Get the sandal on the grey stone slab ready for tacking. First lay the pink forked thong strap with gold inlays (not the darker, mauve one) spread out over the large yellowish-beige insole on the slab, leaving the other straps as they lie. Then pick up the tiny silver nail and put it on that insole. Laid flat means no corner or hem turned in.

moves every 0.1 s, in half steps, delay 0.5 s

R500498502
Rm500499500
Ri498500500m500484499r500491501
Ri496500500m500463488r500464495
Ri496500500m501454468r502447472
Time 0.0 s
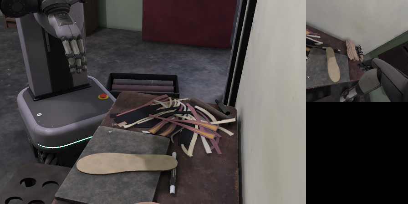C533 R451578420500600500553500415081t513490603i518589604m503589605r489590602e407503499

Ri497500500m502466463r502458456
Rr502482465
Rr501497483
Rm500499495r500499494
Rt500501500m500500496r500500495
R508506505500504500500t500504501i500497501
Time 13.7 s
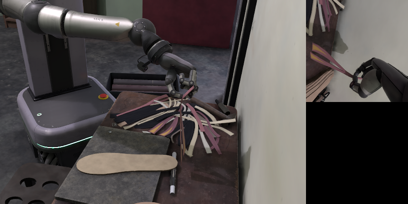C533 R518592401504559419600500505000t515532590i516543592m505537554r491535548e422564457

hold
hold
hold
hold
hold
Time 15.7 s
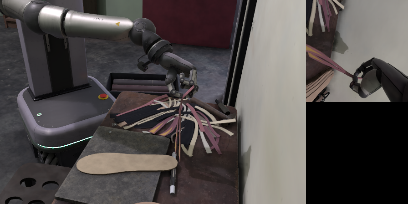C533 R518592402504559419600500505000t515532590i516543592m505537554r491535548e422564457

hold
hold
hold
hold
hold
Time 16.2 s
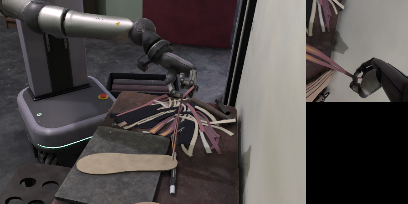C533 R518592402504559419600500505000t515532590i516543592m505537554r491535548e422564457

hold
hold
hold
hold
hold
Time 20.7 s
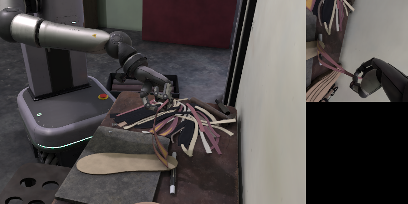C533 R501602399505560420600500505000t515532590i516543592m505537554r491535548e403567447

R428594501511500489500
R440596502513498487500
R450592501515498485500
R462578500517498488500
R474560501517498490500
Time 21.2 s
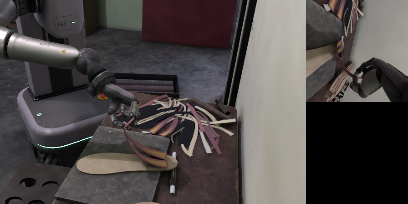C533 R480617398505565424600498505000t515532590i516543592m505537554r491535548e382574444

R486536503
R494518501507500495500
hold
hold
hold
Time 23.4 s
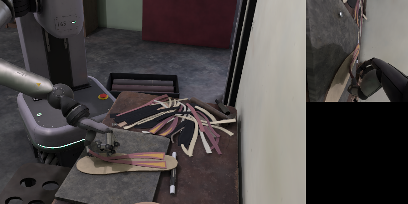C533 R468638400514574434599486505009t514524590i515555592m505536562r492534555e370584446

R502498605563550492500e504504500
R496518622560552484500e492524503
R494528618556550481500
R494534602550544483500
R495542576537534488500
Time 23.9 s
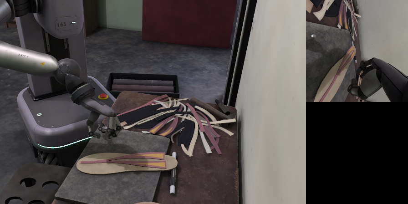C533 R469627406498587451599495488009t514524590i515555592m505536562r492534555e375574444

R497550550523520492500
R499554528
R501552512
R502540504
R500526502
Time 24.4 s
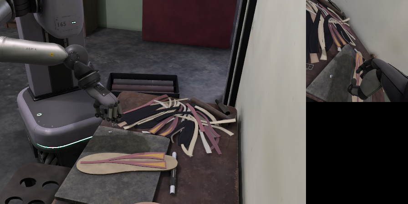C533 R468630430498600493588498453009t514524590i515555592m505536562r492534555e374578445

hold
hold
hold
hold
hold
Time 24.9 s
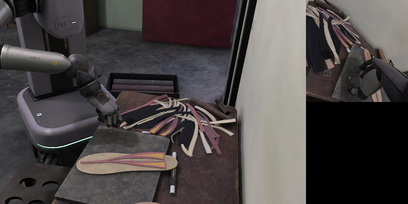C533 R468639435500600500585500447009t514524590i515555592m505536562r492534555e374582445

R498508496
R499516494e498514504
R497524494
R498524496
R500520500
R500514500
R500510502
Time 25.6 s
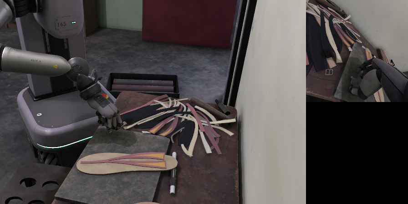C533 R468642434500600500585500447009t514524590i515555592m505536562r492534555e374583445

hold
hold
hold
hold
hold
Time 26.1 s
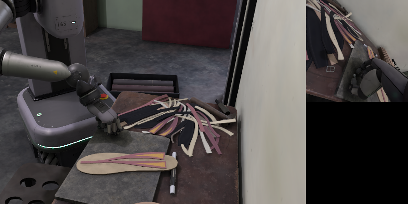C533 R468646434500600500585500447009t514524590i515555592m505536562r492534555e374585446

R500502500
hold
hold
hold
R500498500500512500500
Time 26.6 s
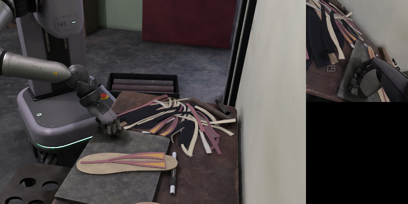C533 R468646434500600500585500447009t514524590i515555591m505536562r492534555e374585446

R498498498500524500500i499500501
R496498498500534500500
R496498498500534500500
R498500498500526500500
R500502500
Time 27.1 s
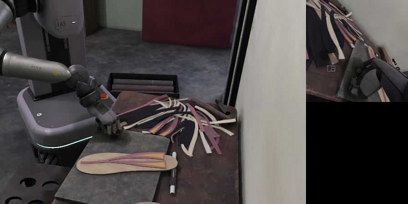C533 R468646434500600500584500446009t514524590i515555591m505536562r492534555e374585446

Ri499501501
hold
hold
hold
Rt500504500i500496501
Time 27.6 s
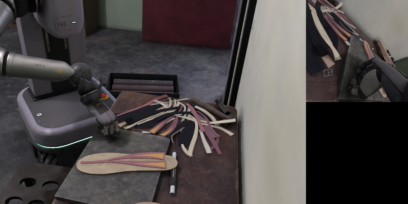C533 R467646433501600500573500431009t514524590i515554592m505536562r492534555e376586446

R500500502t500505500i500495500
R500502502500500502500
Ri501495500
Ri500495500
R500500502t500502500i500495500
Rt500499500i500499500
Rt500501499i500499499m500500499r500500499
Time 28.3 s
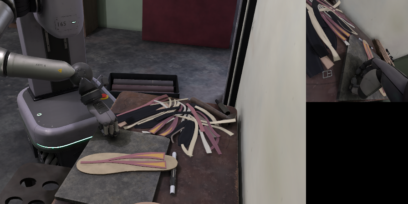C533 R467646433501600500572500431004t514528590i515551592m505536562r492534555e376587446

Rm500500497r500500497
Rt501503499i501497499
Rm500500497r500500498
Ri500498500m500500497r500500498
hold
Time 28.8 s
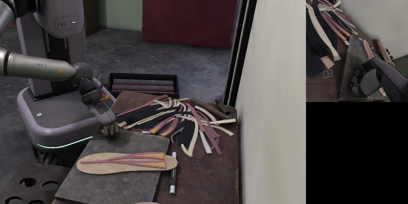C533 R467646433500600500572500431000t514529591i516546591m505536562r492534555e376587446

Rt500502499i500498499r500501498
hold
Rm500500499
hold
R500496500
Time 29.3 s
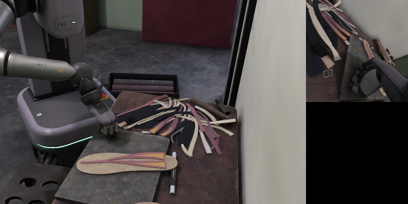C533 R467646433500600500572500431000t515530590i516545591m505537558r492534552e376587446

R500490500
R500484500
R502478502
R502472502
R500470502
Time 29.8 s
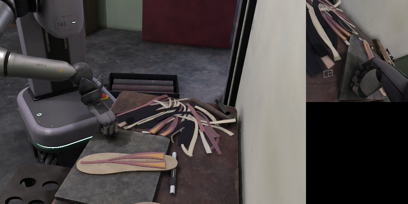C533 R467646433500600500572500431000t514530590i516545591m505537556r492535550e376587446

R500476500
hold
hold
hold
hold
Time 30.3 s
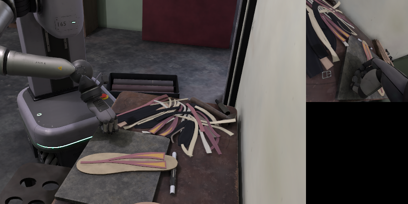C533 R467644433500600500572500431000t514530590i516545591m505537556r492535550e376585446

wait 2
R499492486
R499484466e496498500
R497480431
R494480401
R492486375
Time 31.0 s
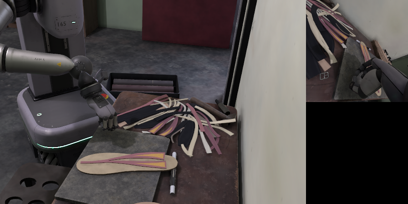C533 R467641433500600500572500431000t514530590i516545591m505537556r492535550e376584446

R492492361
R492500359e528498499
R493508369
R494522401
R496534437
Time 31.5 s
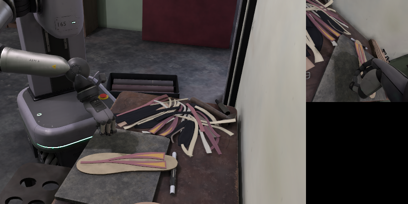C533 R466638419500600500572501431000t514530590i516545591m505537556r492535550e376582445

R497536470
R497530488
hold
R500508500
hold
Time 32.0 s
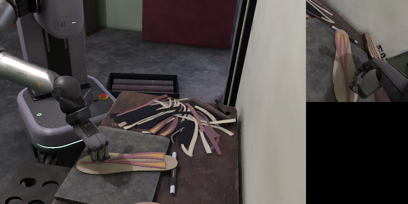C533 R465640397500600501572501431000t514530590i516545591m505537556r492535550e381582445

hold
hold
R500498502t500502500
Rt500501500i500499500
Rt500499500i500501500
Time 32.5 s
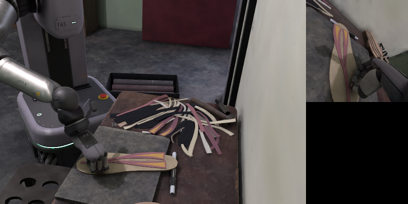C533 R465645394500600500572500431000t514530590i516545591m505537556r492535550e384584445

Rt500498500i500502500
Rt500496500i499504500
Rt500495500i499506500m500500501r500500501
Rt500498500i499506500m500500502r500499503
Rt500499500m500501503r500499504
R500496502m500500504
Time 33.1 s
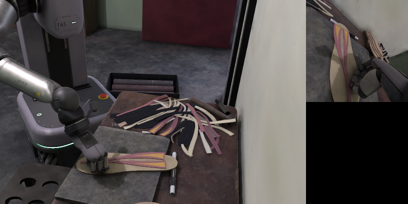C533 R465645395500600500572500431000t514529590i516546591m505537556r492535550e384584445

R500482502m500500504r500500502
R500460502t500497500i500503500m500500502r500500502
R500426500m500500501e486474495
R500396500t500496500i499504500e485462492
R502376502t500496500i499504500m500500501e485454492
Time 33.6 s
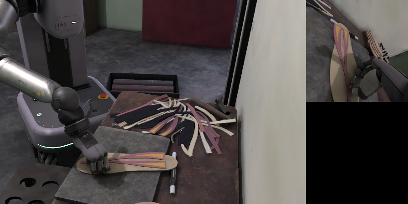C533 R465645395500600500572500431007t514526590i515553591m506537559r492534553e384584445

R502370502t500496500i500504500e489450493
R500388502t500497500i500503500
R500412502
R500448502
hold
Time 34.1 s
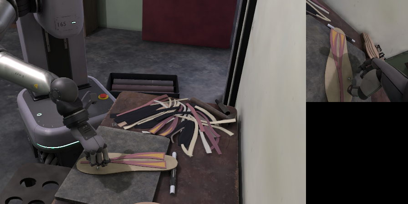C533 R465634394500600500572500431012t514522590i514557591m506537562r492534556e381578444

hold
hold
hold
hold
hold
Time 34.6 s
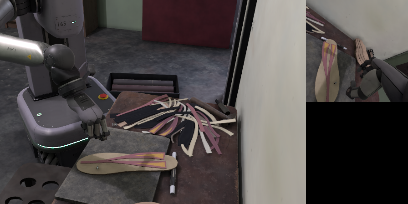C533 R465616395500600500572500431017t514519590i514560591m506537562r492534556e380572444

hold
hold
hold
hold
hold
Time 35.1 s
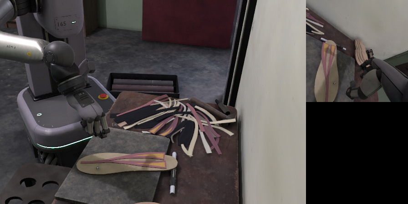C533 R465615395500600500572500431017t514519590i514561591m506537562r492534556e380572444

hold
hold
hold
hold
hold
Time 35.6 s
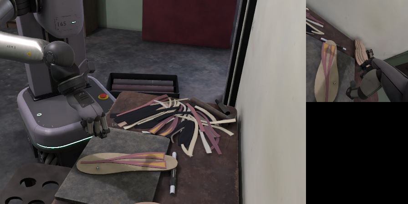C533 R465615395500600500572500431017t514519590i514561591m506537562r492534556e380572444

done
